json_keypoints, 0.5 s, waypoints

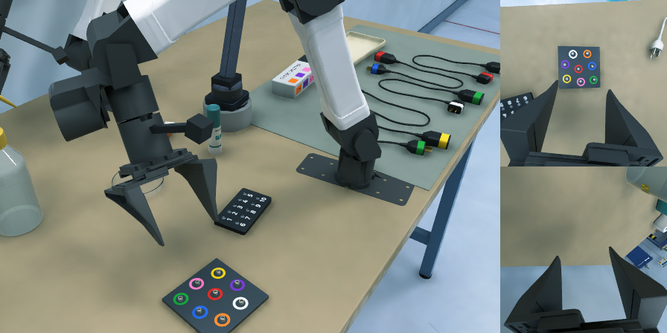R 309 -297 112, 64 2 -77, 53 72 45, 75. L 392 187 102, 22 46 -86, 91 -41 1, 75. Camera 744 481 517, -70 -40 -58, -50 87 0
{"right": {"points": [232.6, -298.5, 204.9, 284.1, -331.0, 91.1, 334.0, -262.3, 133.7]}, "left": {"points": [365.3, 131.9, 205.0, 435.2, 167.7, 102.6, 348.7, 207.1, 101.4]}}

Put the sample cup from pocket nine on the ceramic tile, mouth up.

{"right": {"points": [232.6, -298.5, 204.8, 284.0, -330.9, 91.0, 333.9, -262.2, 133.6]}, "left": {"points": [350.5, 104.5, 226.4, 428.0, 154.4, 136.1, 341.7, 194.1, 134.0]}}
